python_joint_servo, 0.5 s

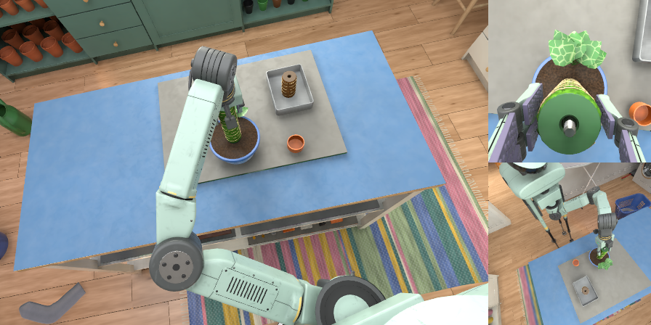R joints -56 111 68 91 76 98 145, 764 49 231, 24 -3 -97, -10 -100 0, 58. Torso joints 612. Base. Camera 323 104 899, 39 -6 -92, -38 -92 -10
arm.servo_j([-0.983, 1.941, 1.188, 1.583, 1.320, 1.719, 2.533])
arm.gripper.move(0.058)
torso.move(0.612)
base.move(0.000, 0.000, 0.000)

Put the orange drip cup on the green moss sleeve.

arm.servo_j([-1.135, 1.942, 1.082, 1.834, 1.239, 1.734, 2.369])
arm.gripper.move(0.087)
